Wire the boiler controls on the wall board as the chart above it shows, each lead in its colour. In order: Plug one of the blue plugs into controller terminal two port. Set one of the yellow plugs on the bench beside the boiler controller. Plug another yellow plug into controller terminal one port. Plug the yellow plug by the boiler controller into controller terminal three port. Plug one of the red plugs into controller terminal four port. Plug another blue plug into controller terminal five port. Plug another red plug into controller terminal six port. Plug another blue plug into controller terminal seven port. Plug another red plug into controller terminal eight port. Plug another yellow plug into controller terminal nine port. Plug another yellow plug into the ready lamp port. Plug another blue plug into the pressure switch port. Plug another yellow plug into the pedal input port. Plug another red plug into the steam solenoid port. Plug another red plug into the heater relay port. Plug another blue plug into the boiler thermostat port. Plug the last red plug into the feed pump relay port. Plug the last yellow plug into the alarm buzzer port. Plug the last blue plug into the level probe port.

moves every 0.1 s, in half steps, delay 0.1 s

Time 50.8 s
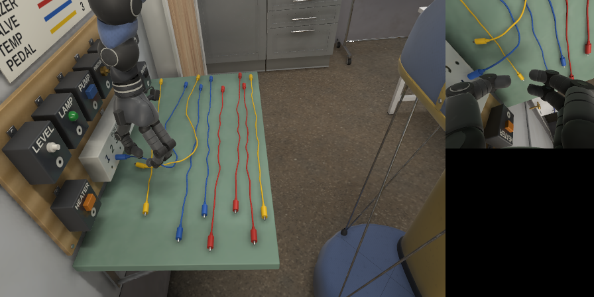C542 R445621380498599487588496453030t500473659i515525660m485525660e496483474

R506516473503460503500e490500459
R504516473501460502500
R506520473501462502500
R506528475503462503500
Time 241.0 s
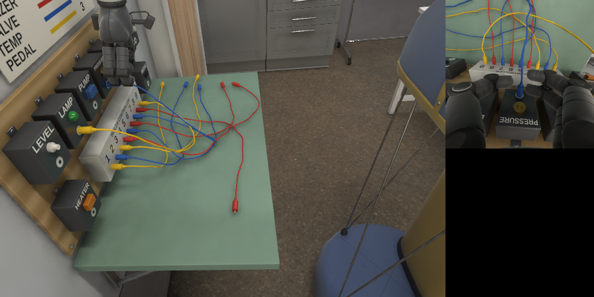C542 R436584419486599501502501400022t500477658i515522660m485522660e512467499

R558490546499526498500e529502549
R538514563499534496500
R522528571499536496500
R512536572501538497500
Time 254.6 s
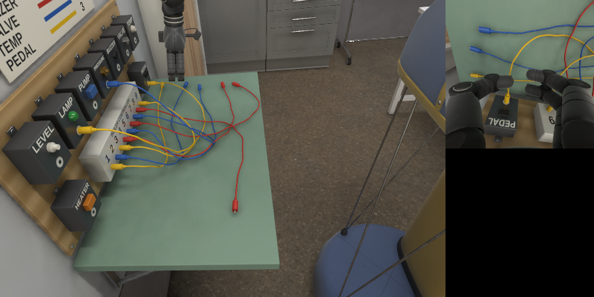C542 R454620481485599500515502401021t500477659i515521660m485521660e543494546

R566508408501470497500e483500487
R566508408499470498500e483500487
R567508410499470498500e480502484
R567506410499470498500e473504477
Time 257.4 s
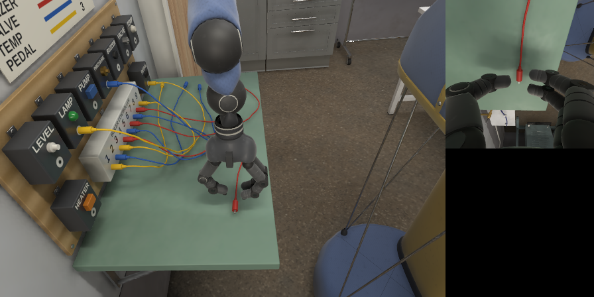C542 R498640366499599489600500492030t500473659i515526660m485526660e492503469

hold
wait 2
R502514499t500503500i500499500
R501530502t500506499i500497499m500497499
R501538502t500504500i500496500m500497500
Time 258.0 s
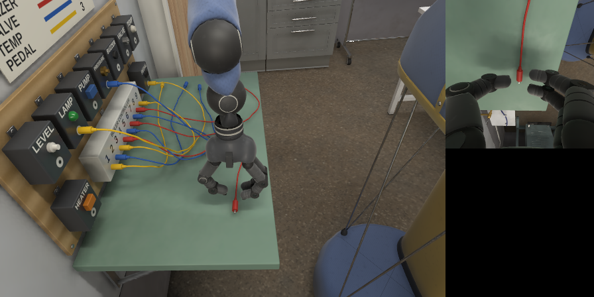C542 R498641366499599489600500492030t500473659i515525660m485526660e492504469

R501536502501498502500t500502499i500497499m500498499
R502532499t500506497i500495497m500495498
R503524497500500500500t500499500i500499500m500499500e498518494
R501512497t500503499i500496499m500496499
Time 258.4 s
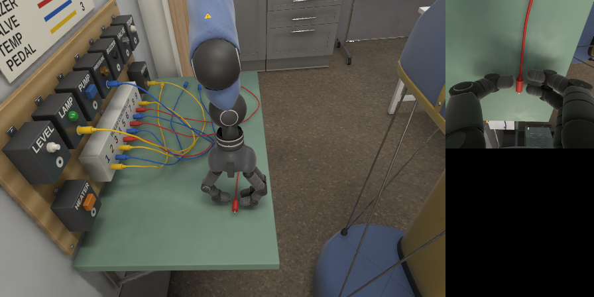C542 R498649367499599490600500493020t500479657i515521659m485522659e491510469

Rt500498501i500500501m500500501
R500500500t500503499i500498500m500497499
Rt500502502i500498502m500498501
Rt500503502i500497502m500496501
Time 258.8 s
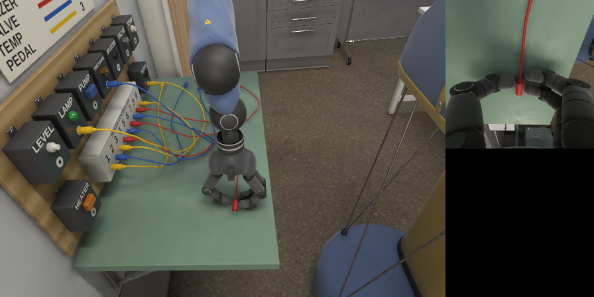C542 R498651366500599490600500492016t500481657i515518658m485519659e491511468

Rt500503501
Rt500504501i500497502m500496501
Rt500504500i500497501m500495500
Rt500498500i500497501m500500499
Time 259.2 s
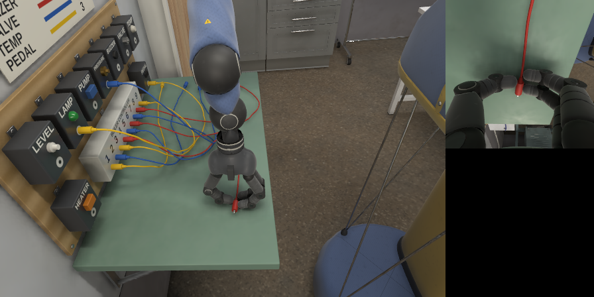C542 R498651366500599490600500492009t500484659i515515659m485516661e491511468

Ri500496501m500501499
Ri500496501
Ri500496501
Ri500496501
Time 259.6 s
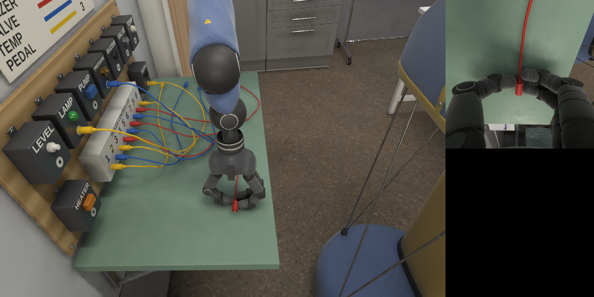C542 R498651366500599490600500492009t500482658i515511659m485517660e491511468

Ri500496501
Ri500496501
Ri500496501
Ri500496501
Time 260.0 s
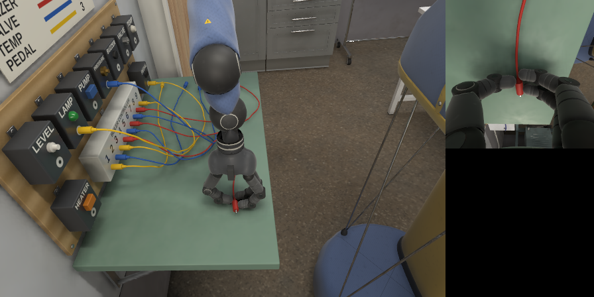C542 R498651366500599490600500492008t500482659i515506659m485517660e491511468

Rt500503499i500500501m500498499
Rt500508497i500497498m500494498
Rt500512494i500494496m500491496
Rt500512493i500492495m500490495
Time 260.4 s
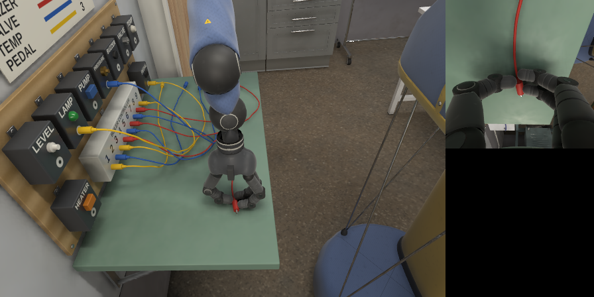C542 R498651366500599490600500492005t500484658i515505659m485516660e491511468

Rt500511494i500492496
hold
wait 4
R502496499
R502486499
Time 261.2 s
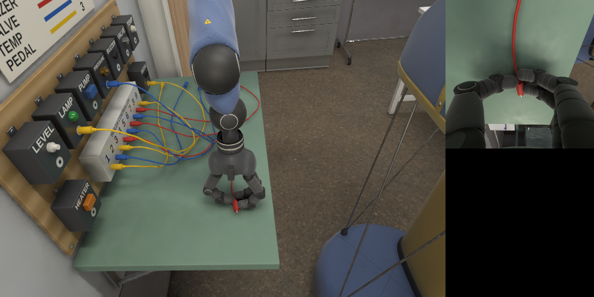C542 R498651367500599490600500492003t500485657i515504658m485516660e491511468

R501476497t500510495i500493497m500490496
R501468497t500508497i500495498m500492497
R504470499t500508496
R504480499i500494497m500491496
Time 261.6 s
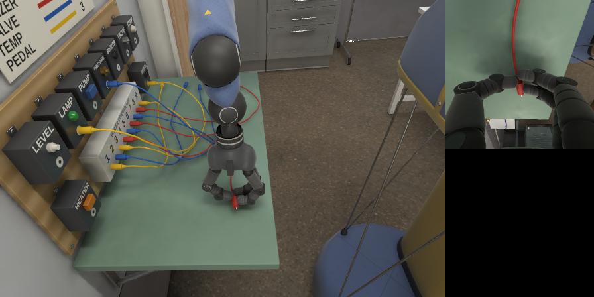C542 R498646367499599489600500492003t500485658i515504659m485517660e491508469

R501492497
hold
hold
hold
